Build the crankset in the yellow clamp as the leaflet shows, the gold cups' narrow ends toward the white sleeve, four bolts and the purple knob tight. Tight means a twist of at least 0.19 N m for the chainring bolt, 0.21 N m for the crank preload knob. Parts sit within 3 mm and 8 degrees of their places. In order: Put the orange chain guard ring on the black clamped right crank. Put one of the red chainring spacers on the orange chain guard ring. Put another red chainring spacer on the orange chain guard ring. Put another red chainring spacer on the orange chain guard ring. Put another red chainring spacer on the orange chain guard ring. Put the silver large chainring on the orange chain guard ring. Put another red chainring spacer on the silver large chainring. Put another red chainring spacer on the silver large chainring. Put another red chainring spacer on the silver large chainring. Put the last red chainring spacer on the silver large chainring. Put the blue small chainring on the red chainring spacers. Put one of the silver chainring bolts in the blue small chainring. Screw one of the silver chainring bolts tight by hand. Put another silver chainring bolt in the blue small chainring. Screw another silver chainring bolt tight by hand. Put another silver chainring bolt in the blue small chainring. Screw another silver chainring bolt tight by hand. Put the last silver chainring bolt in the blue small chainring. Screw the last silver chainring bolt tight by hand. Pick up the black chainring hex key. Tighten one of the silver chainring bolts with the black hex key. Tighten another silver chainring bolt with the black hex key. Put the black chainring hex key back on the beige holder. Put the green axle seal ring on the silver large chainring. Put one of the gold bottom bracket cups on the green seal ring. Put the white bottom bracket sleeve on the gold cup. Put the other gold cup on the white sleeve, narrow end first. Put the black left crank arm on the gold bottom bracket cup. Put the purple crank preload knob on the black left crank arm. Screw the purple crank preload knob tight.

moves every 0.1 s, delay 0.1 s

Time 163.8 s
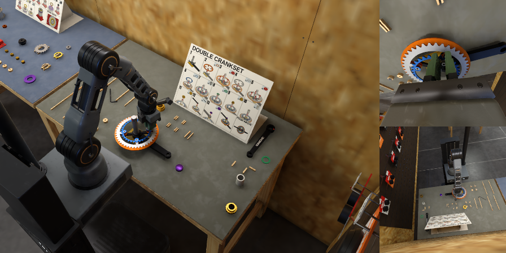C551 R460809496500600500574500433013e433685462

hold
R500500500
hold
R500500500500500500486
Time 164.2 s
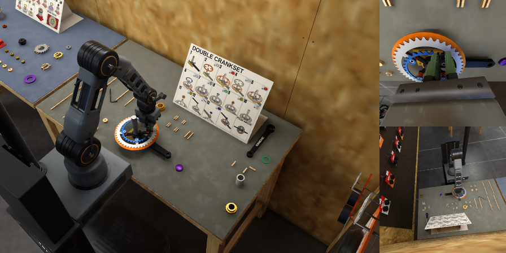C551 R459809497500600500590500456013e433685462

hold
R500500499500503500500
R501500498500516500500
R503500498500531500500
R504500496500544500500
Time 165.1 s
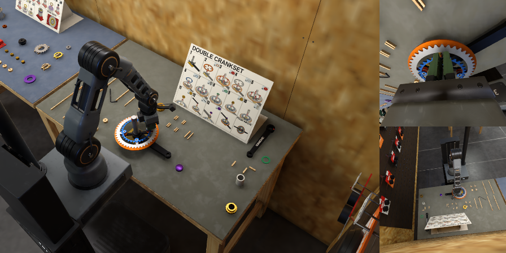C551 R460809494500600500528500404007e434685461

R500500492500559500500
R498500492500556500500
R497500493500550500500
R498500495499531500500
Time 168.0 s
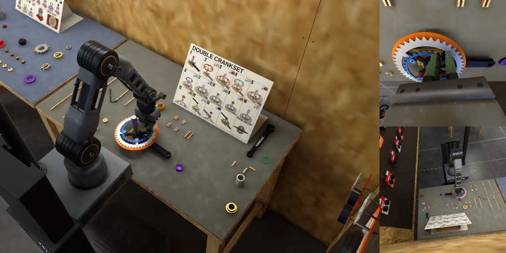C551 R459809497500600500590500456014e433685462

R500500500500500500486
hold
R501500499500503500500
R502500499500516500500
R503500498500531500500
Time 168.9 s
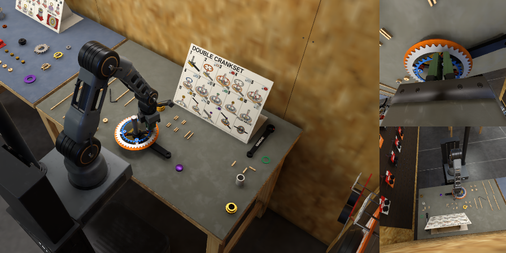C551 R460809495500600500548500412007e434685461

R500500492500560500500
R499500492500559500500
R497500493500556500500
R497500494499550500500
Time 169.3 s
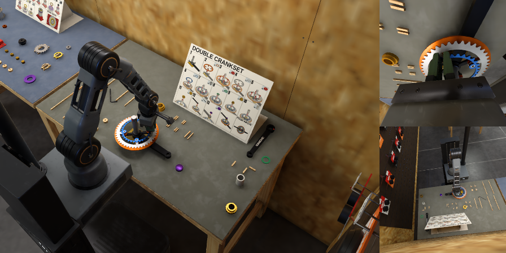C551 R460809492500600501455501411007e434684459

R498500496499531500500
R499500498
hold
R500500499500500500500
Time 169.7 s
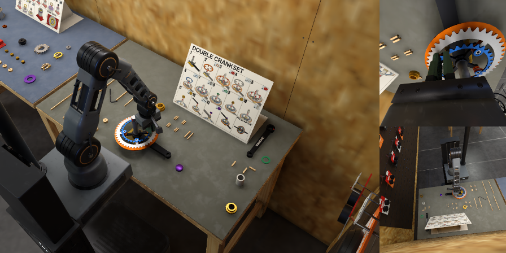C551 R460809491500600500425500434007e433684459

R500500499500500500510
R500500499500499500507
R500500499500496500500
R501500500500484500500
R502500502500470500500
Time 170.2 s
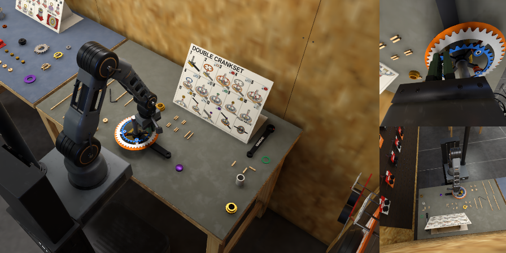C551 R460809491500600500428500431010e433684459

R503500505500455500500
R503500507499446500500
R502500508499441500500
R500500508500440500500
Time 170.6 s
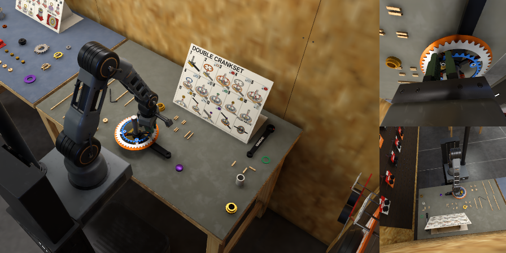C551 R461809493500600500487500401014e434685460

R498500507500440500500
R497499507500440500500
R496499506500443500500
R496500504500450500500
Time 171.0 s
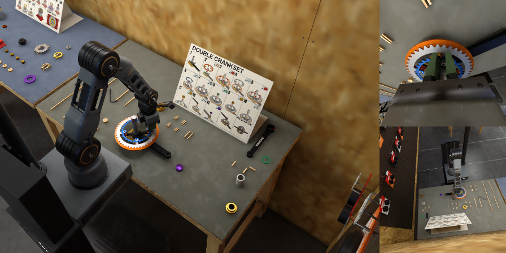C551 R460809496500600500567500426014e433685462

R497500502500469500500
hold
hold
hold
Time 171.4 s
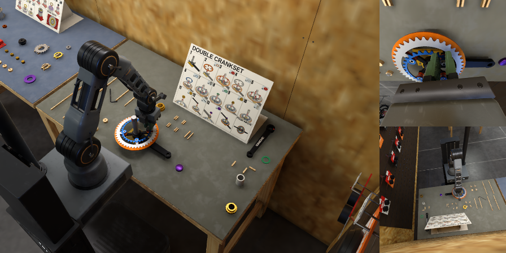C551 R459809497500600500590500456014e433685462

R500500500500501500485
R500500500500503500500
R501500499500515500500
R503500497500530500500
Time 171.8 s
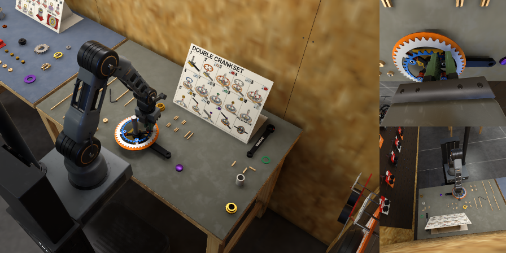C551 R459809496500600500585500448009e433685462

R504500496500545500500
R504500495500554500500
R504500493500558500500
R502500492500560500500
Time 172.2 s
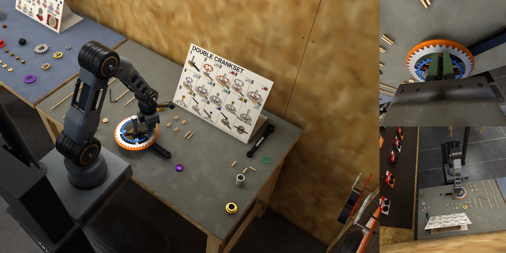C551 R460809495500600500539500408007e434685461

R500500492500561500500
R499500492500560500500
R497500493500556500500
R496501494500549500500
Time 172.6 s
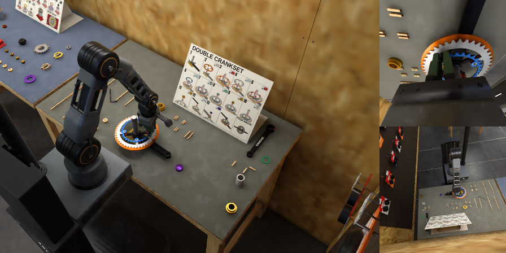C551 R460809492500600501454501411007e434685460

R497500496500531500500
R499500498
hold
hold
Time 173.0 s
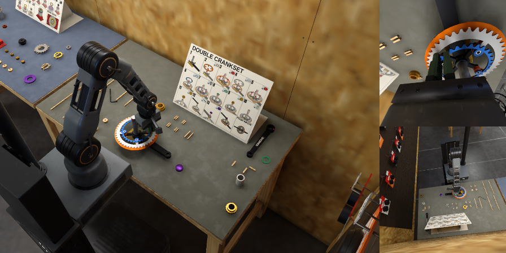C551 R460809491500600501425501434007e433684459

R500500499499499501510
R500500499499497500506
R501500500500484500500
R502500502500469500500
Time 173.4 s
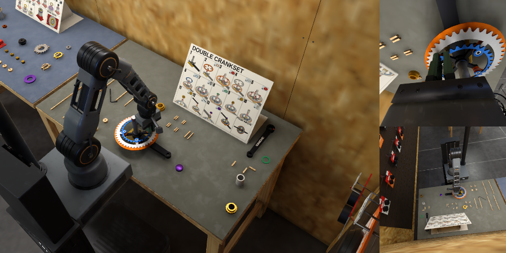C551 R460809491500600500427500431011e433684459

R504500505500455500500
R503500507500446500500
R501500508500441500500
R500500508499440500500
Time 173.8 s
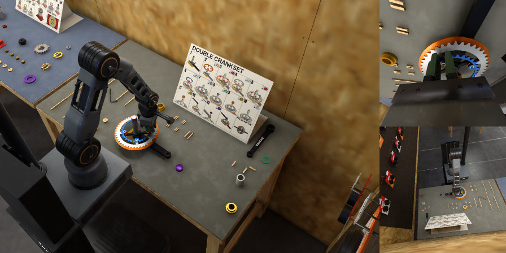C551 R461809493500600500498500400013e434685460

R498500507500440500500
R497499507500440500500
R496499506500443500500
R496500505500450500500
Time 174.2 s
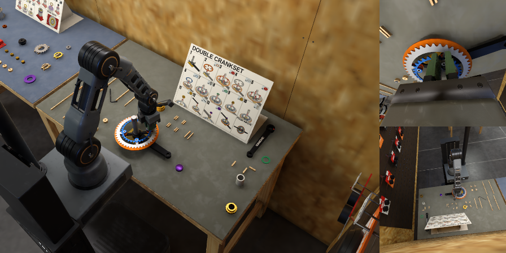C551 R460809496500600500574500433013e433685462

R497500502500470500500
R498500500500489500500
hold
R500500500500500500500
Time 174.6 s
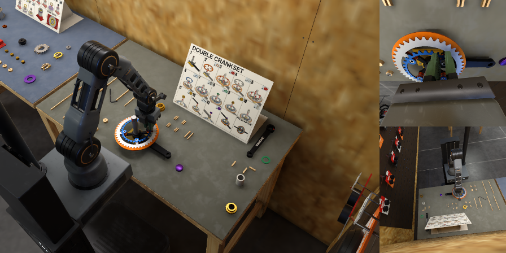C551 R459809497500600500590500456013e433685462

R501500500500500500486
hold
R500500500500503500500
R501500499500516500500
R503500498500530500500
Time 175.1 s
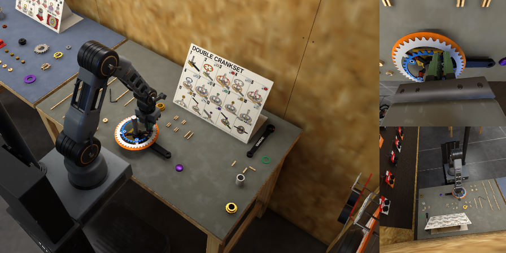C551 R459809497500600500589500454008e433686462

R504500496500544500500
R504500494500554500500
R503500493500559500500
R502500492500560500500
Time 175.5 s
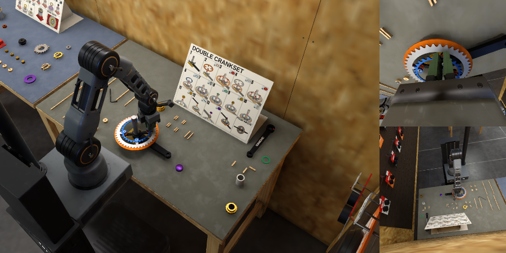C551 R460809495500600500549500413007e434685461

R501500492500560500500
R499500492500559500500
R497500493499556500500
R496500494499550500500
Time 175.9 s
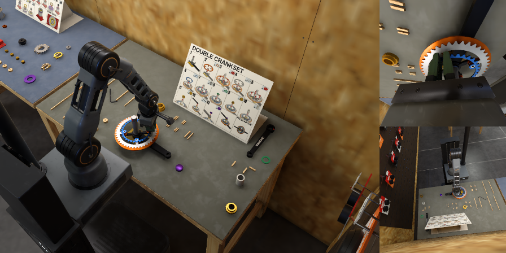C551 R460809492500600501455501411007e434684459

R497500496500531500500
R499500498500512500500
hold
hold
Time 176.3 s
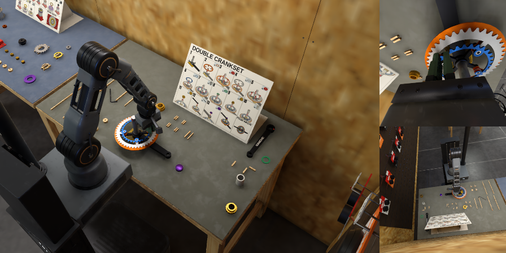C551 R460809491500600500425500434007e433684459

R499500500500499501510
R500500500500496500507
R501500501500484500500
R502500502500470500500
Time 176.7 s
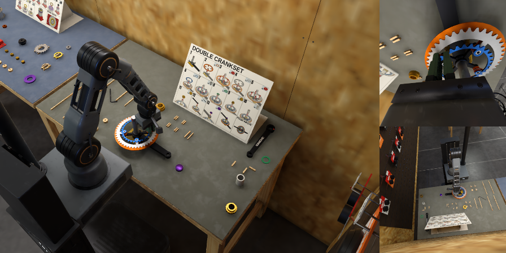C551 R460809491500600500428500431013e433684459

R503500505500456500500
R503500507500446500500
R502500508500441500500
R500500507500440500500
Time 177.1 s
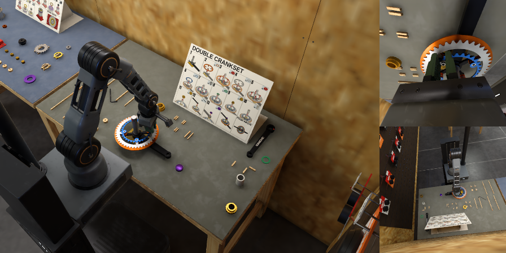C551 R461809493500600500487500401014e434685460

R498500507500440500500
R497500507500440499500
R496500506500443499500
R495500504500450500500
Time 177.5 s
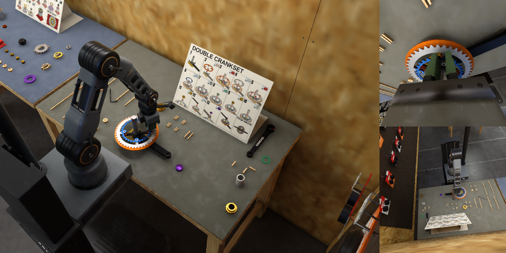C551 R460809496500600500567500426014e433685462

R497500502500469500500
R499500501
hold
hold
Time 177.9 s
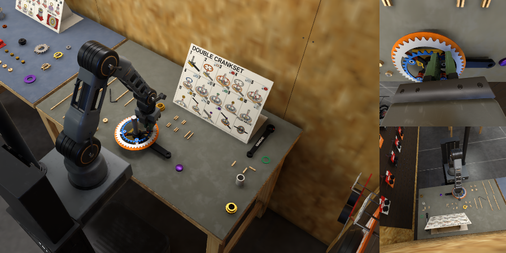C551 R459809497500600501590500456014e433685462

R500499500500501500486
R500500500500503500500
R502500499500515500500
R503500498500530500500
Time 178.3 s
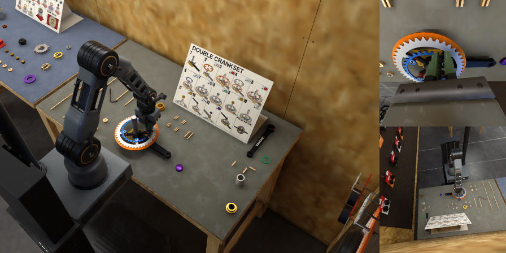C551 R459809496500600501588500452009e433685462

R504500496500545500500
R504500494500554500500
R503500493500559500500
R502500492500560501500
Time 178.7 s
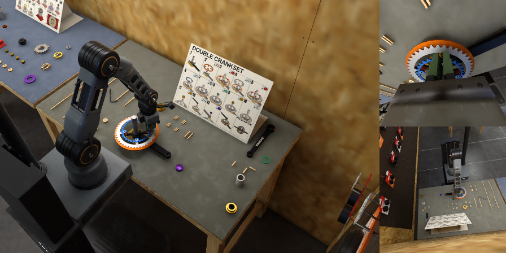C551 R461809494500600500528500404007e434685461

R500500492500560501500
R499500492500559500500
R497500492499556500500
R497500493499550500500
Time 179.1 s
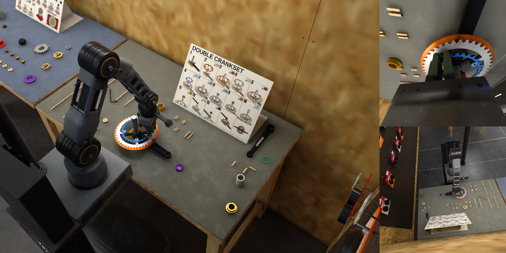C551 R460809492500600501455501411007e434685460

R498500496500531500500
R499500498500512500500
hold
hold
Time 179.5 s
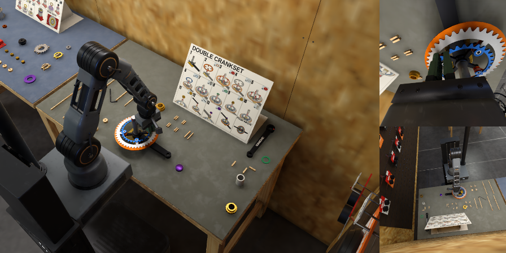C551 R460809491500600500425500434007e433684459

R500500499500499500510
R500500499500496500507
R501500500499484500500
R503500502499469500500
R503500505500455500500
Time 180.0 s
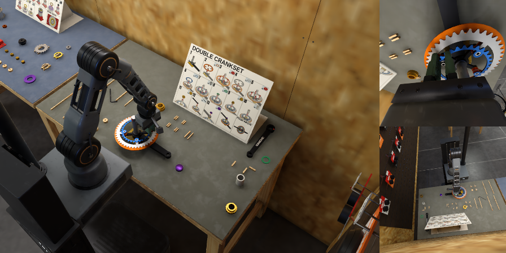C551 R460809491500600500431500427017e433684459

R503500506500446500500
R501500507500441500500
R500500508500440500500
R498500508500440500500
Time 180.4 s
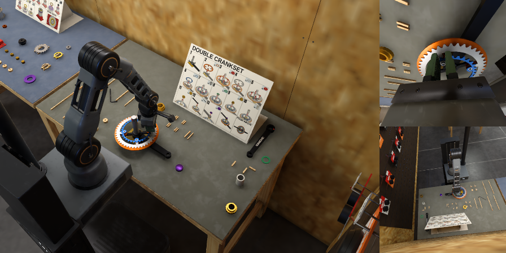C551 R461810493500600500509500400014e434685461

R497499507500440500500
R496499506500443500500
R496500504500450499500
R497500502500469499500
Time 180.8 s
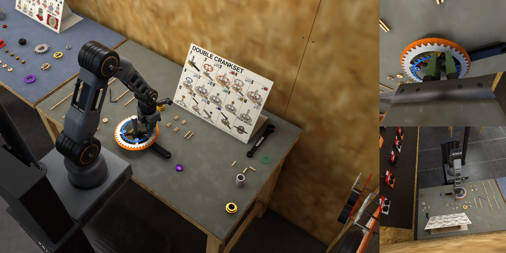C551 R460809496500600500574501433014e433685462

hold
hold
hold
R500500500500501500485
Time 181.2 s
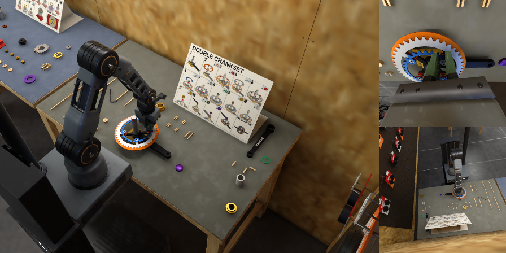C551 R459809497500600500590500456014e433685462

R500500500500503500500
R502500499500515500500
R503500498500530501500
R504500496500544501500
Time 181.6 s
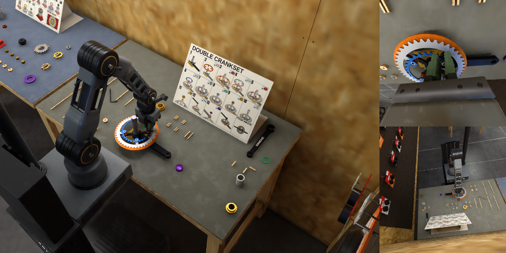C551 R459809496500600500582500443009e433685462

R504500494500554500500
R503500493500559500500
R502500492500560500500
R501500492500560500500
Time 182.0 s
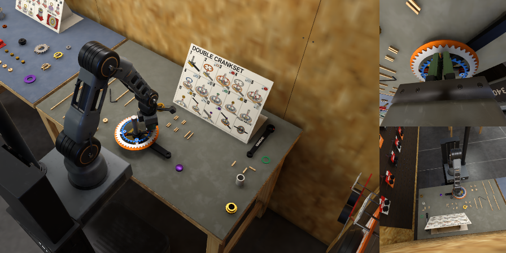C551 R461809494500600501518501402007e434685461

R499500492499560500500
R497500493500557500500
R496501494500550500500
R497500496500530501500
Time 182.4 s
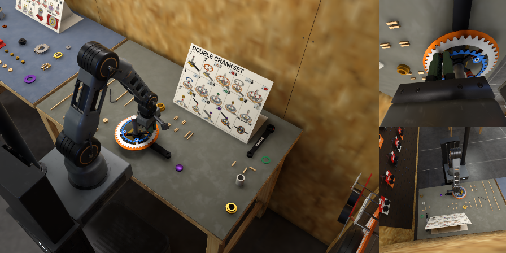C551 R460809491501600501438501421007e434685459

R499500498499511501500
hold
R499500500500500500500
R499500500
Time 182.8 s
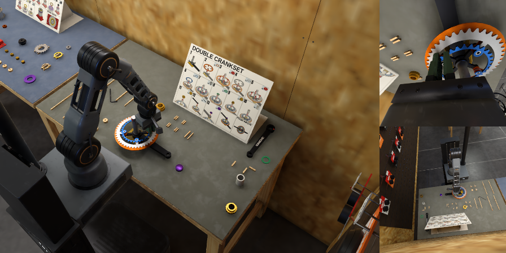C551 R460809491500600500425500434007e433684459

hold
R500500499500500500510
R500500499500499500506
R500500500500497500500
R501500502500485500500
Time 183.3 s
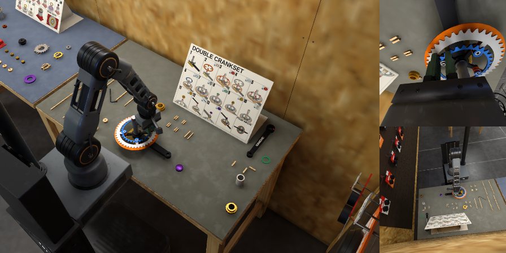C551 R460809490500600500426500432017e433684459

R502500503500470500500
R503500505500455500500
R503500506500446500500
R502500508500442500500
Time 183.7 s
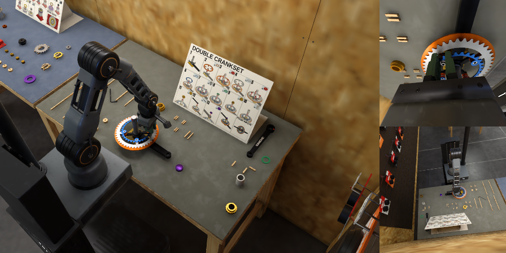C551 R460809492500600500466500406013e434685460

R500500508499440500500
R498499507500439499500
R497499507500440500500
R496500506500444500500
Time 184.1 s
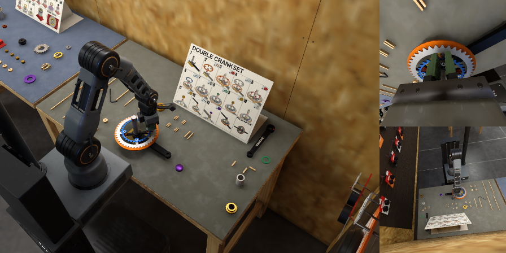C551 R460809495500600500559500420013e433685461

R496500505500450500500
R497500502500469500500
hold
R500500500500498500500
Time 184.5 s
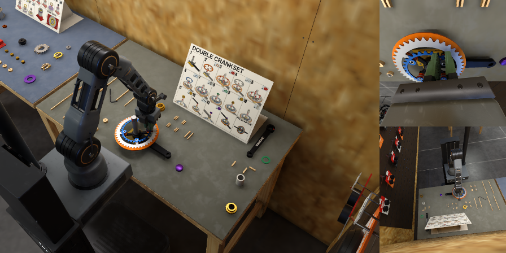C551 R459809497500600500590500456013e433686462

R500500500500500500500
R500500500500500500486
R500500500500501500500
R500500500500503500500
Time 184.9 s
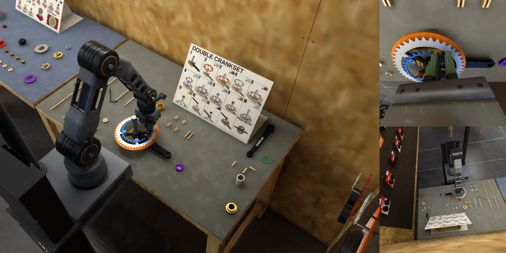C551 R459809497500600500590500456009e433686462

R501500499500515500500
R503500497500530500500
R504500496500545500500
R504500494500554500500
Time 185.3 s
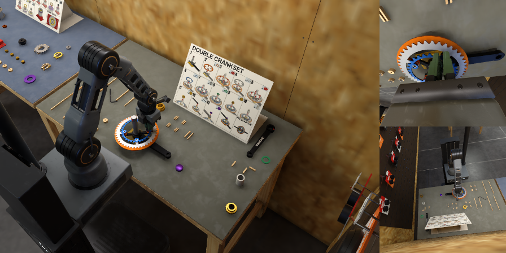C551 R460809496500600500566500425007e433686462

R504500493500559500500
R502500492500560500500
R501500492500560500500
R499500492500560500500
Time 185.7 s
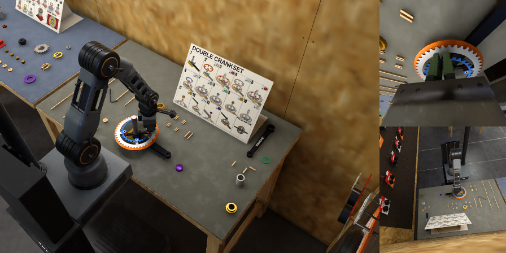C551 R461809493500600501497501400008e434685461

R497500492500557500500
R496500494500550501500
R497500496499531501500
hold
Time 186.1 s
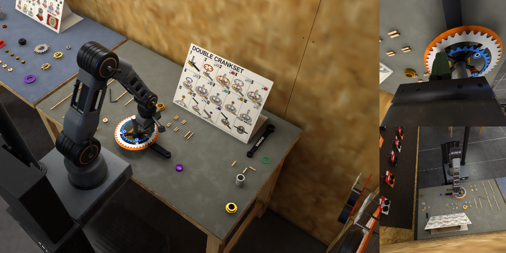C551 R460809490499600500428500430000e433684459

hold
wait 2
R500500500500500500522
hold
hold
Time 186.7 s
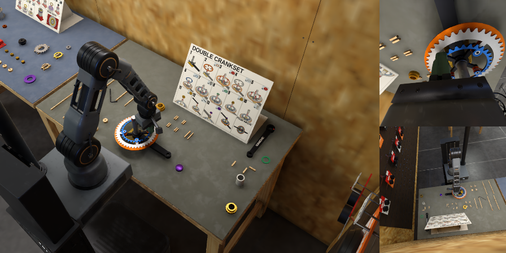C551 R460809490500600500425500434000e433684459

hold
hold
hold
hold
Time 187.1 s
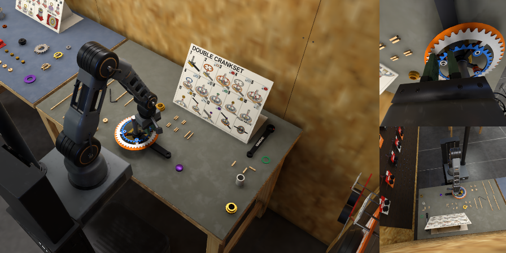C551 R460809490500600500425500433022e433684459

hold
R500489500
R500476500
R499459500500499500500
R497448501500498500500
